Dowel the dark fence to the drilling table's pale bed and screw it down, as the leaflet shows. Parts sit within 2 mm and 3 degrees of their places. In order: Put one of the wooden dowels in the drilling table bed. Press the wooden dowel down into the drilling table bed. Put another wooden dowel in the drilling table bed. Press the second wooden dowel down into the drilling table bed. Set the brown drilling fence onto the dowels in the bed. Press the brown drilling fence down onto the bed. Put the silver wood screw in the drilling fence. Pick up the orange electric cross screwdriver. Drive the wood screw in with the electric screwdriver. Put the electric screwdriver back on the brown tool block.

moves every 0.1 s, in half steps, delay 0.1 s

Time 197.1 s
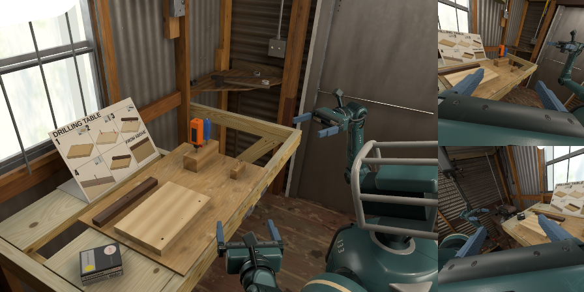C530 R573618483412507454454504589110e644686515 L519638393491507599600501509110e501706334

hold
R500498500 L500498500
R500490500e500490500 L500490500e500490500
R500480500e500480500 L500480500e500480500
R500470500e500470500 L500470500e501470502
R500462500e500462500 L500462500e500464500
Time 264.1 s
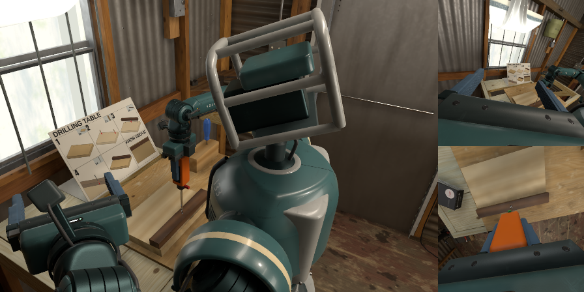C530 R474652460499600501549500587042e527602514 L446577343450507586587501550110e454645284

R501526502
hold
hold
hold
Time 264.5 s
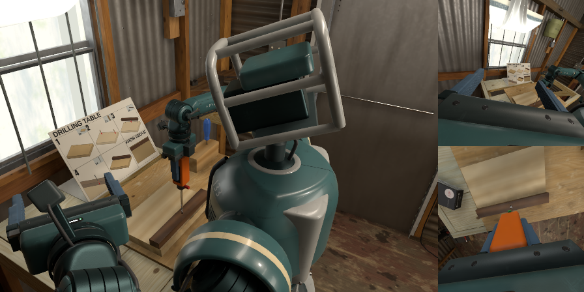C530 R474652461499600501549500587042e527602514 L446577343450507586587501550110e454645284

R500526500
hold
hold
hold
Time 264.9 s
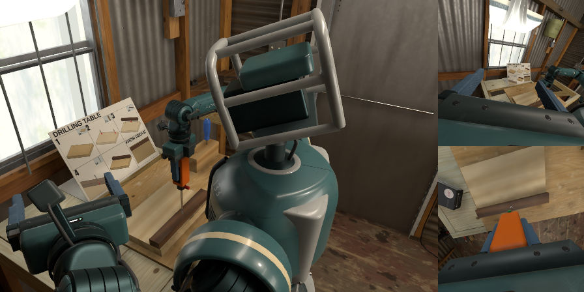C530 R474653461499600501549500587042e526602514 L446577343450507586587501550110e454645284

R501524502
R500524500
R500524500
R500524500
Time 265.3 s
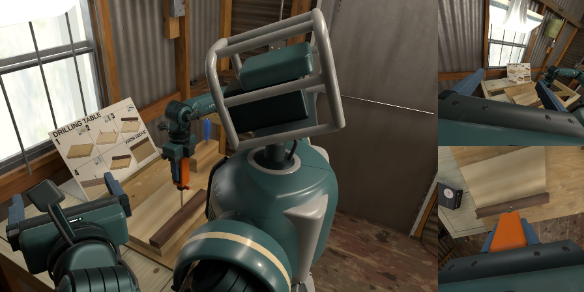C530 R474653461499600501549500587042e527602514 L446577343450507586587501550110e454645283

hold
R501524502
hold
R500524500
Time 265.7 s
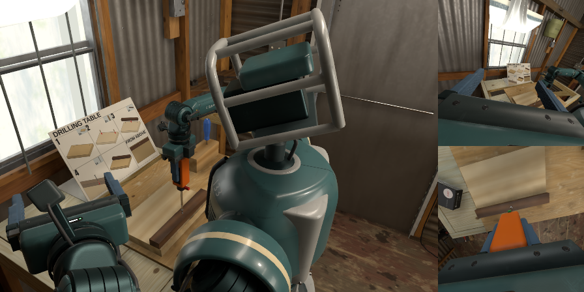C530 R474653461499600501548500588042e526602514 L446577343450507586587501550110e454645283

hold
hold
hold
R500522500
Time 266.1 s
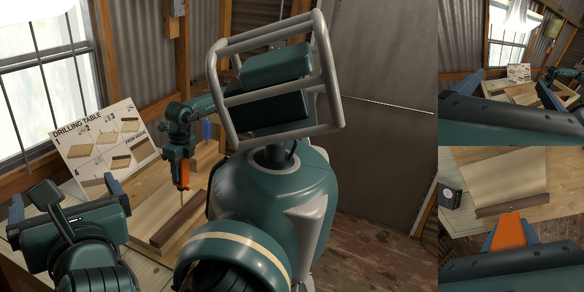C530 R474654461499600501548500588042e526603514 L446577343450507586587501550110e454645283

R500522500
R500522500
R501522502
R501522502
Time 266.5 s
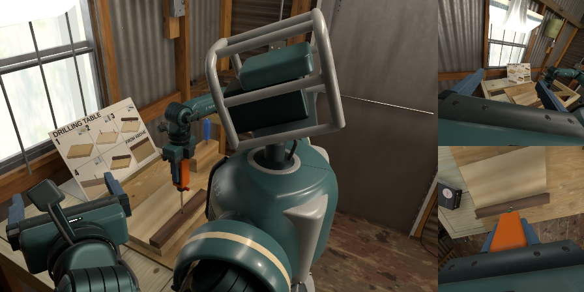C530 R474654461499600501548500588042e526603514 L446577343450507586587501550110e454645283

R500522500
R500522500
R500522500
hold
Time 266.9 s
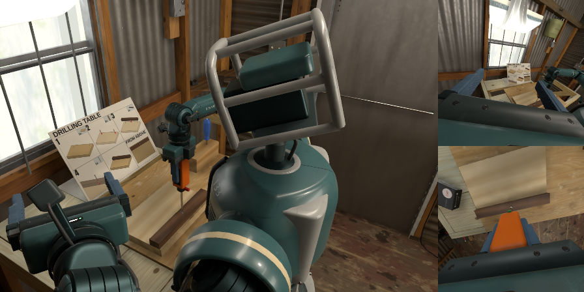C530 R474655461499600501548500588042e526603514 L446577343450507586587501550110e454645283

R500522500
hold
R500522500
hold
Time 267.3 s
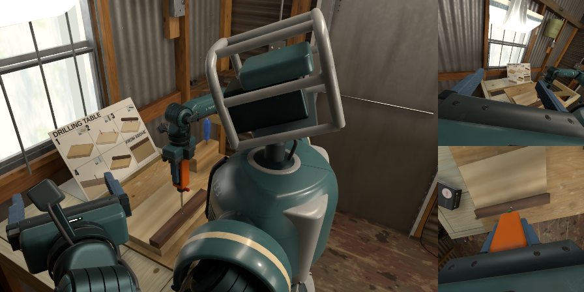C530 R474655461499600501548500588042e526603514 L446577343450507586587501550110e454645283

R501522502
hold
R500522500
R500522500
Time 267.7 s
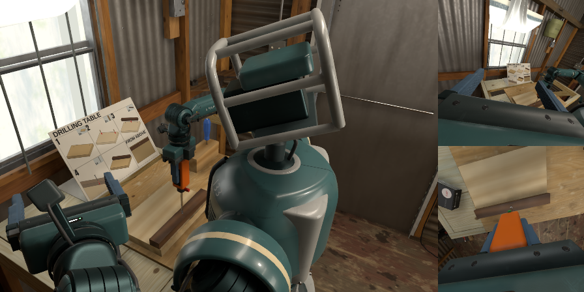C530 R474655461499600501548500588042e527603514 L446577343450507586587501550110e454645283

hold
hold
R501522502
hold
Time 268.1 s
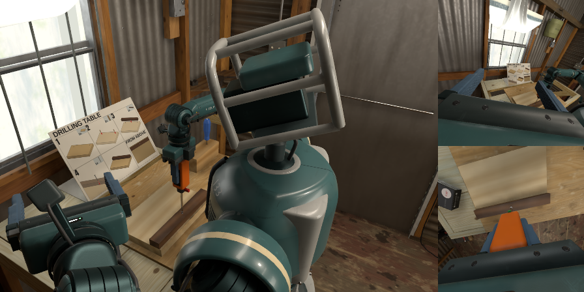C530 R474655461500600501548500588042e526603514 L446577343450507586587501550110e454645283

R500522500
R500522500
hold
hold
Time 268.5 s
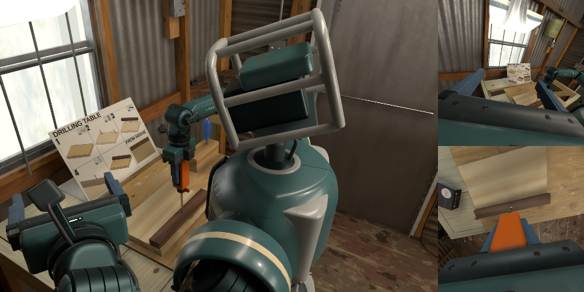C530 R474656461499600501548500588042e526603514 L446577343450507586587501550110e454645283

R501524502
R501526502
hold
R500526500
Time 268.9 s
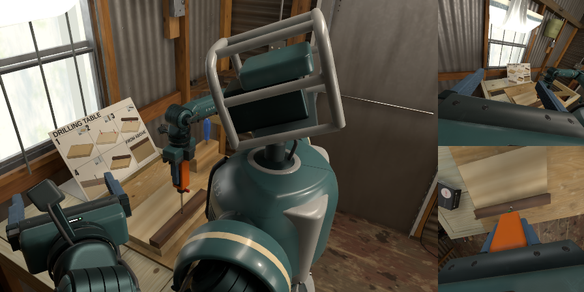C530 R474656461499600501548500588042e527603514 L446577343450507586587501550110e454645283

hold
R500526500
hold
R501526502
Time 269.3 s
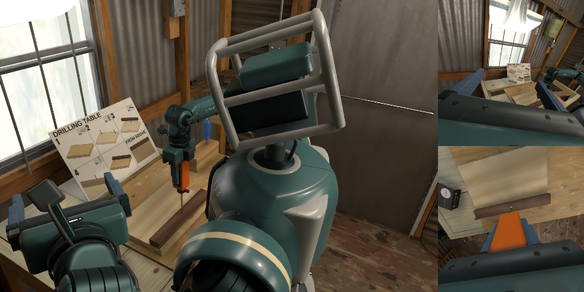C530 R474656461499600501548500588042e526603514 L446577343450507586587501550110e454645283

hold
hold
R500526500
hold
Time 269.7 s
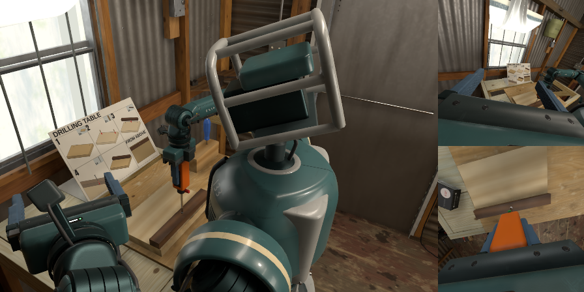C530 R474656461499600501548500588042e526604514 L446577343450507586587501550110e454645283

hold
R501526502
hold
hold
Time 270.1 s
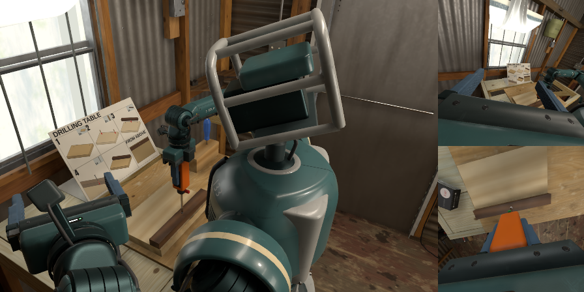C530 R474657461499600501547500588042e526604514 L446577343450507586587501550110e454645283

hold
R500526500
hold
hold
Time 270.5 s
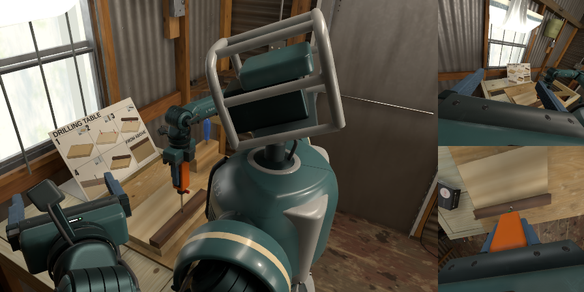C530 R474657461499600501547500588042e526604514 L446577343450507586587501550110e454645283

R501526502
hold
hold
hold
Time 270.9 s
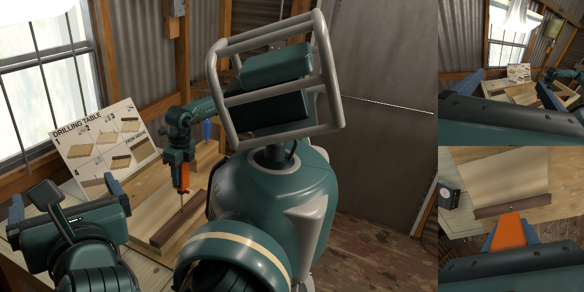C530 R474657461499600501547500588042e526604514 L446577343450507586587501550110e454645283

R500526500
hold
hold
R501526502
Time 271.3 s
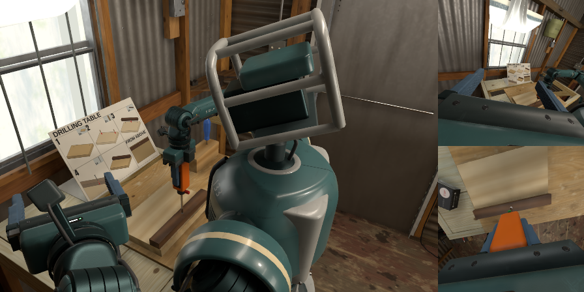C530 R474657461499600501547499588042e526604514 L446577343450507586587501550110e454645283

hold
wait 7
R501518502
R501508502
R500494500e502492499
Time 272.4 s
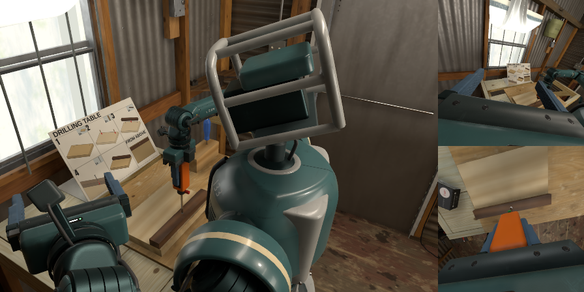C530 R474657461499600501547500588042e526604514 L446577343450507586587501550110e454645283

R501480502e501486497
R500468517
R498464539
R497470570
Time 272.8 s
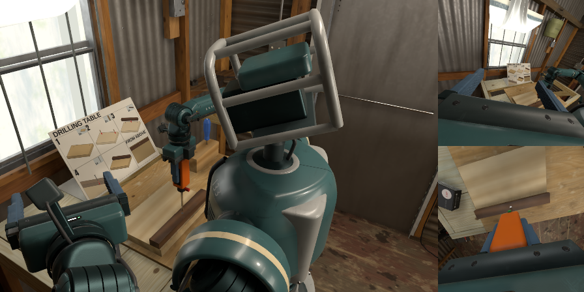C530 R474654462500600500549500587042e528602515 L446577344450507586587501550110e454644283

R497476593
R500480605
R503482606
R503484606
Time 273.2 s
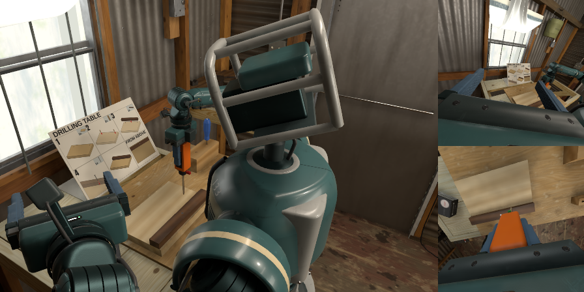C530 R473649479500600499549501587042e539604516 L446577344450507586587501550110e454644283

R504486606
R505488607
R507490607
R508490609
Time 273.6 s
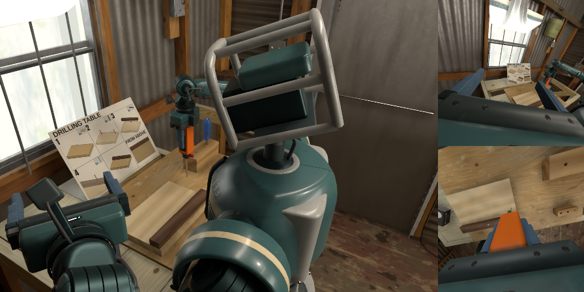C530 R474646499500600499549501587042e547606516 L446577344450507586587501550110e454644283

R508490609
R508492609
R510494608502500499500
R510498608e487490499
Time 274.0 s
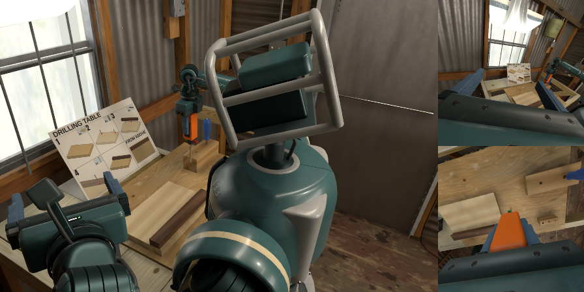C530 R476644524500600499549501587042e549607515 L446577344450507586587501550110e454644283

R509500606
R507506600
R505514590
R504520565
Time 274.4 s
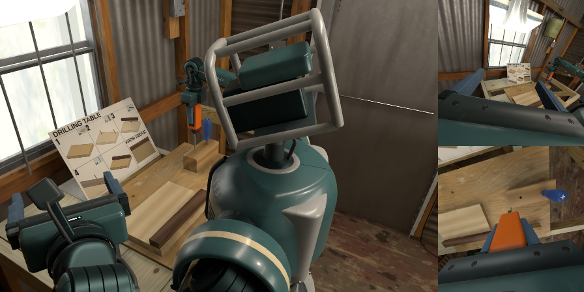C530 R479645546500600499549501587042e546605516 L446577344450507586587501550110e454644283

R500524539
R499516515
hold
hold
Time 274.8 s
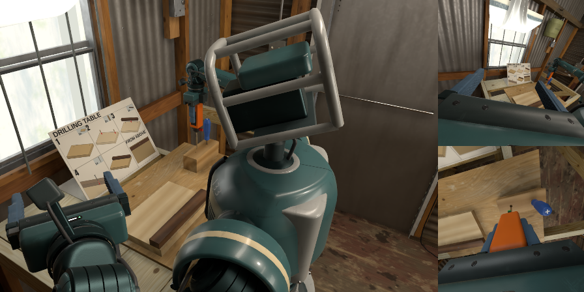C530 R479649556500600500549500587042e542605516 L446577344450507586587501550110e454645283

hold
hold
R498504501
R498510501
R500516500
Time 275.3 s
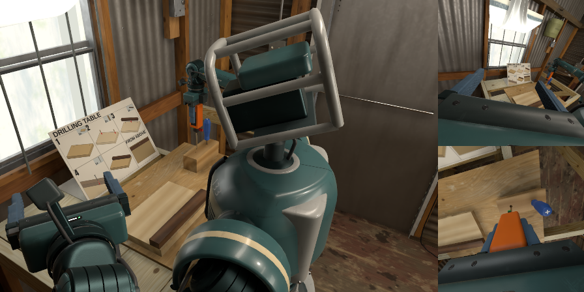C530 R479650556500600500549500587042e542605516 L446577344450507586587501550110e454644283

R499522498
R501534497
R502544499
R500552500
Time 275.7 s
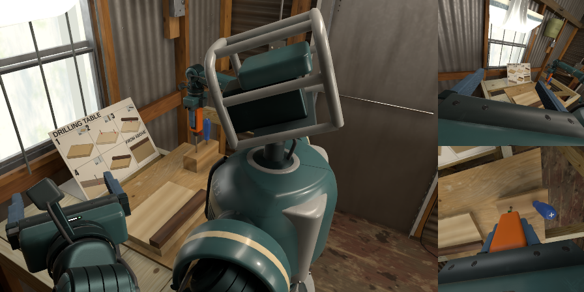C530 R479655556500600500549500587042e543607516 L446577344450507586587501550110e454645283

R500554500
R500548500
R500536500
R499518498
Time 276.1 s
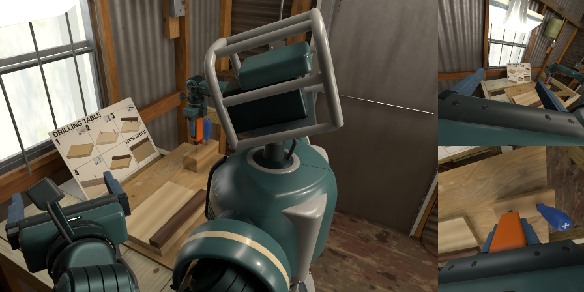C530 R479666556500600500549500587042e543609516 L446577344450507586587501550110e454645283

R499504498
hold
hold
hold
R500500500500500500516
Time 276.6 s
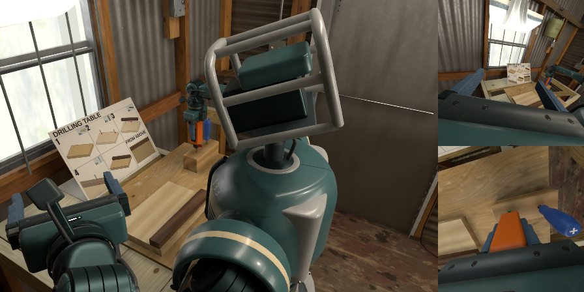C530 R479669556500600500549500587042e543609516 L446577344450507586587501550110e454645283

hold
hold
hold
R500496500
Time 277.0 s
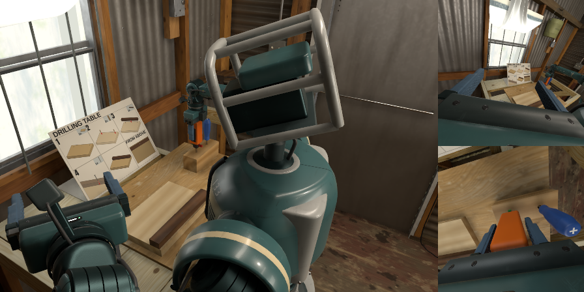C530 R479669556500600500549500587058e543609516 L446577344450507586587501550110e454645283

R500476500
R500450500
R500422500
R501404497
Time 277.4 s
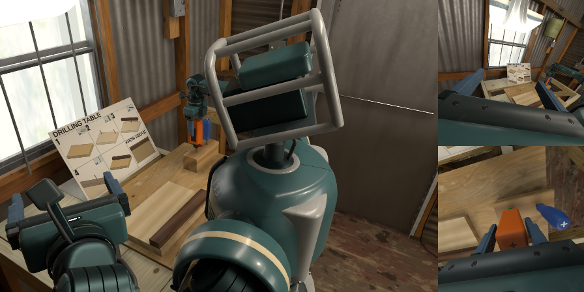C530 R479662556500600500549500587058e543609516 L446577344450507586587501550110e454645283

R503396492503500501500
R509402484508500503500
R520426464519500510500
R530454445527500515500
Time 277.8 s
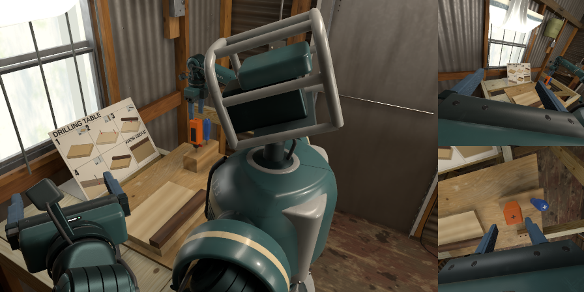C530 R480641553497600504549497587058e544605516 L445577344450507586587501550110e454645283

R534472439530500516500
R531480441529500514500
R522488453521500511500
R515492466514500509500
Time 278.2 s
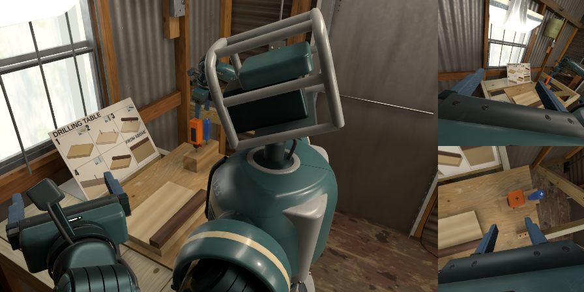C530 R487635541487596526550484585058e562609513 L446577344450507586587501550110e454645283

R509496484
R504500494503500501500
hold
hold
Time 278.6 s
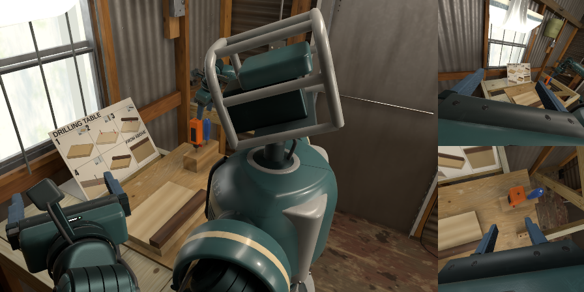C530 R488634538484594530551482584058e567610512 L446577344450507586587501550110e454645283

hold
hold
hold
hold
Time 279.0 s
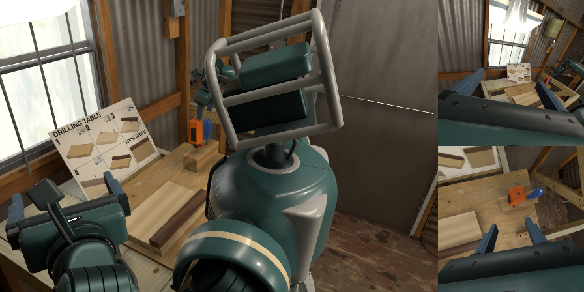C530 R488634538484594530551482584058e567610512 L446577344450507586587501550110e454645283

hold
hold
hold
hold
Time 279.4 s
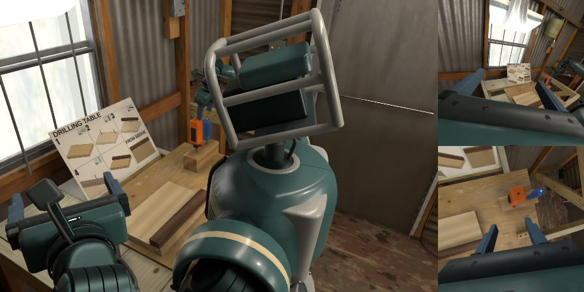C530 R488634538484594530551482584058e567610512 L446577344450507586587501550110e454645283

done
